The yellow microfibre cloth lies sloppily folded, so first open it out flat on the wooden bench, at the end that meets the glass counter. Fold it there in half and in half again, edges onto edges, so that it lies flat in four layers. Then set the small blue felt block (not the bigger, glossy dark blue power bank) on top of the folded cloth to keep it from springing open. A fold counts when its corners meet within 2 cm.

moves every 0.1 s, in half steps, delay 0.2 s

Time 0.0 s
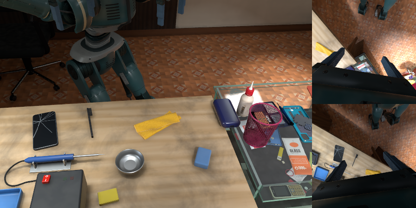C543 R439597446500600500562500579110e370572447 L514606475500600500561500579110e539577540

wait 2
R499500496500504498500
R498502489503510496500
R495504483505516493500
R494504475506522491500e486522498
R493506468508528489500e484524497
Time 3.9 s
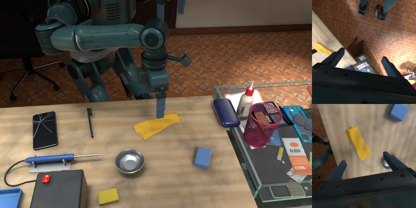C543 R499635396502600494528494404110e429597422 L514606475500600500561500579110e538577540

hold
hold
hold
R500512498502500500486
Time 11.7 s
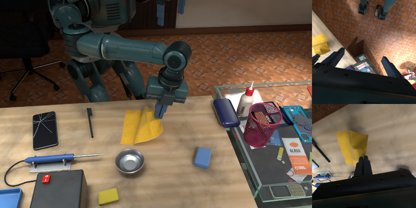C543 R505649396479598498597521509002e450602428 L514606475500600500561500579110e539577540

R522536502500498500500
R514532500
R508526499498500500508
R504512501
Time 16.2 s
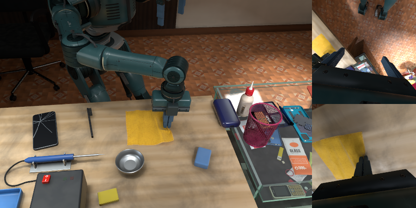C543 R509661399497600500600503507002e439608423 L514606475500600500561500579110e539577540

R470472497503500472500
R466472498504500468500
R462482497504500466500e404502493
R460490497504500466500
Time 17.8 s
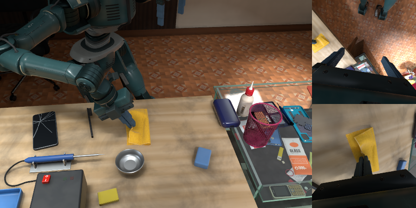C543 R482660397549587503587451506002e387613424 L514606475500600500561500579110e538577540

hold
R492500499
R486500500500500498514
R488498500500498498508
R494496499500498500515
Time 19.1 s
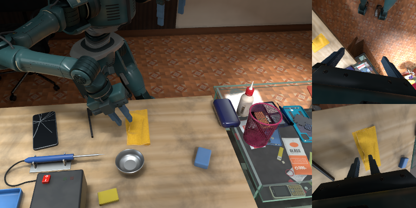C543 R477654396541591500591459501030e387612424 L514606475500600500561500579110e538577540

R519494493502552514500
R519494493504552513504
R519494493504554513500
R519494493506554513504e553482489
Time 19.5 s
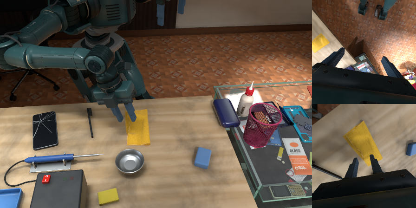C543 R480652395528596490590470467038e396610422 L514606475500600500561500579110e538577540

R521492494508554512500
R519492495508554510504
R519494495508554510500
R519494493511554508504
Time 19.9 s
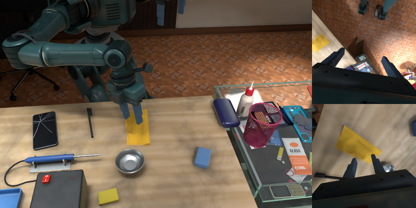C543 R485650394514598487570481432046e407607420 L514606475500600500561500579110e539577540

R519494493511552506500
R519494495511552506503
R517494495511550504500
R515494495510544502500
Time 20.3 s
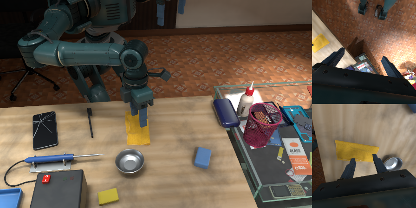C543 R489649392503600493538492408054e419606419 L514606475500600500561500579110e539577540

R511496496506532501500
R509498497504520501500
R504498499
R502500500500502500500
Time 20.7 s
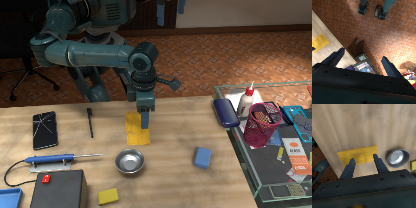C543 R492648391500600499509499400054e424605420 L514606475500600500561500579110e539577540

hold
hold
R502510502496498499494
R505520505492496499479
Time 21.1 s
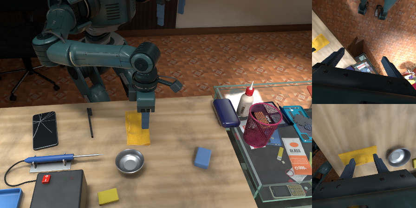C543 R492648391500600500507500400054e425605420 L514606475500600500561500579110e539577540

R507532507486494498500
R509540508482494499490
R507540505486496500500
R504536503492496499500
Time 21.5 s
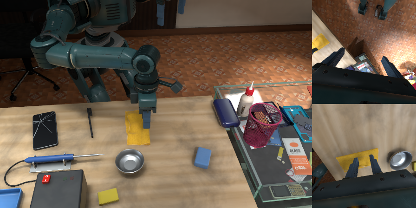C543 R494654393501600490510490401030e422608419 L514606475500600500561500579110e539577540

R502532500
R500528500
R500516500
hold
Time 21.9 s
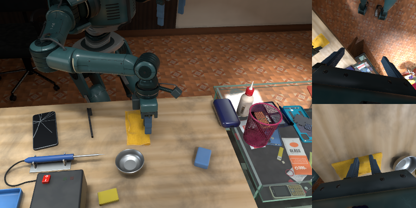C543 R494661393502599487512487402029e421610419 L514606475500600500561500579110e539577540

hold
R500490500502500500500
R499478496506500501500
R490476478514500502497
R481484458520500503500
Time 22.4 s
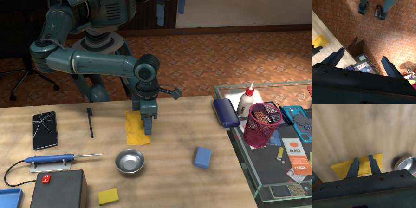C543 R494660393502599488512488401030e422610419 L514606474500600500561500579110e539577540

R477494445524502502500
R477502445522502502500
R486516465514500502500
R496526487
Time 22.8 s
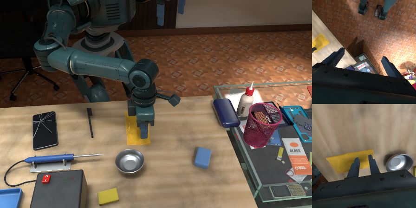C543 R490657383500600504511504401027e428609420 L514606475500600500561500579110e539577540

R500528498
R498522500
R498512500
hold
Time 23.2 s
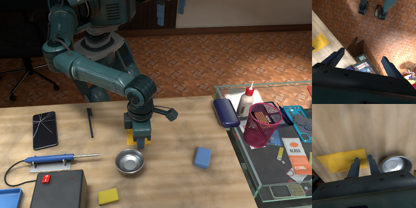C543 R489662380499600507511507401026e429611420 L514606475500600500561500579110e539577540

hold
R500504502502500500497
R499502504502500500492
R499502506
R499502508500500502492
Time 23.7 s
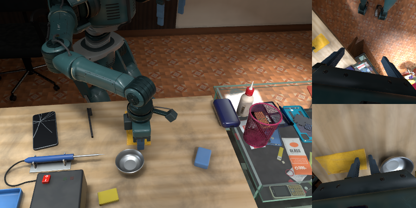C543 R489662380500600507511507401021e429611420 L514606475500600500561500579110e539577540

R499502508
R499502506500500500497
R499502504
R499502504500500500497
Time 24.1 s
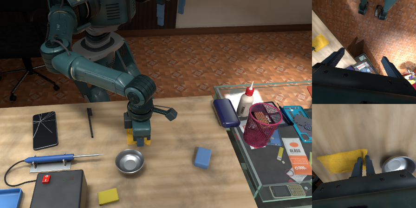C543 R489662382499600507512507401007e428611420 L514606475500600500561500579110e539577540

R499502506
R499502506
R499502506
R499502504
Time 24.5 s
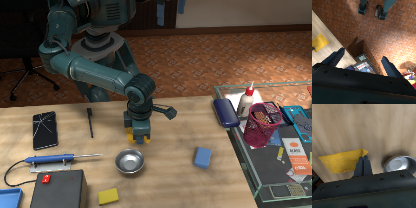C543 R489662383499600507512507401003e427611420 L514606475500600500561500579110e539577540

R500500502500500500490
R500498502
R499486504502500500500
R501470506
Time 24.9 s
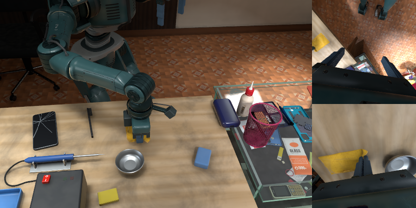C543 R489662384499600507512507401003e426611420 L514606475500600500561500579110e539577540

R500458510502500500500
R500452514
R497454520494500499500
R495460528486500498500
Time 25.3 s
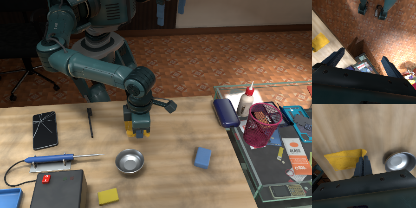C543 R489655386499600508512508401002e426608420 L514606475500600500561500579110e539577540

R496468534478500498500e460478499
R495478538474500497500e460484499
R495486540470500497500
R495492542466500496500
